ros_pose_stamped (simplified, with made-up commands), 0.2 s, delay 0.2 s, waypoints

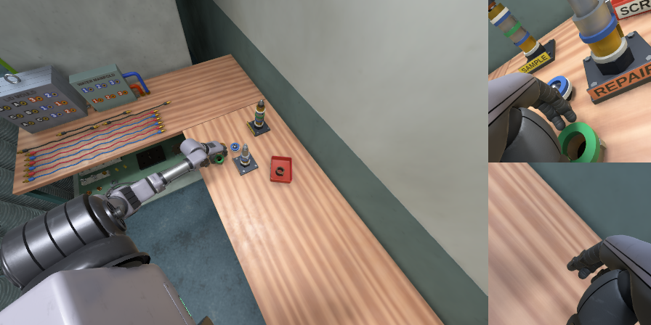R 291 -414 102, 0 0 -100, 100 0 0, 96, tips 15 -12 123, 26 105 124, 5 106 125, -16 106 122, -40 102 103. L 418 485 38, 3 0 -100, -100 0 -3, 55, tips 15 -12 124, 24 -82 125, 5 -82 126, -11 -40 66, -27 -38 59. Base. Head 48 62. Camera 203 47 879, 31 34 -89, 74 -67 0
right_pose: {position: {x: 0.2907, y: -0.4136, z: 0.1022}, orientation: {x: -0.707, y: -0.707, z: 0.000, w: 0.000}}
right_gripper: {position: 0.0960}
right_thumb: {thumb_x: 0.0150, thumb_y: -0.0120, thumb_z: 0.1231}
right_index: {index_x: 0.0259, index_y: 0.1054, index_z: 0.1244}
right_middle: {middle_x: 0.0050, middle_y: 0.1063, middle_z: 0.1253}
right_ring: {ring_x: -0.0161, ring_y: 0.1062, ring_z: 0.1217}
right_little: {little_x: -0.0397, little_y: 0.1020, little_z: 0.1032}
left_pose: {position: {x: 0.4178, y: 0.4855, z: 0.0385}, orientation: {x: -0.707, y: 0.707, z: -0.010, w: 0.008}}
left_gripper: {position: 0.0551}
left_thumb: {thumb_x: 0.0154, thumb_y: -0.0118, thumb_z: 0.1243}
left_index: {index_x: 0.0237, index_y: -0.0819, index_z: 0.1253}
left_middle: {middle_x: 0.0050, middle_y: -0.0819, middle_z: 0.1256}
left_ring: {ring_x: -0.0113, ring_y: -0.0402, ring_z: 0.0661}
left_little: {little_x: -0.0270, little_y: -0.0376, little_z: 0.0591}
base: {forward: 0.0000, left: 0.0000, turn_left: 0.000}
head: {pan: 0.834, tilt: 1.087}

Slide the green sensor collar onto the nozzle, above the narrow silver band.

right_pose: {position: {x: 0.2908, y: -0.4134, z: 0.1030}, orientation: {x: -0.707, y: -0.707, z: 0.000, w: 0.000}}
left_pose: {position: {x: 0.4178, y: 0.4850, z: 0.0357}, orientation: {x: -0.707, y: 0.707, z: -0.010, w: 0.009}}
left_gripper: {position: 0.0433}
left_thumb: {thumb_x: 0.0154, thumb_y: -0.0158, thumb_z: 0.1243}
left_index: {index_x: 0.0235, index_y: -0.0755, index_z: 0.1253}
left_middle: {middle_x: 0.0050, middle_y: -0.0733, middle_z: 0.1256}
left_ring: {ring_x: -0.0115, ring_y: -0.0401, ring_z: 0.0654}
left_little: {little_x: -0.0274, little_y: -0.0377, little_z: 0.0589}
base: {forward: -0.0001, left: 0.0003, turn_left: 0.000}
head: {pan: 0.832, tilt: 1.087}
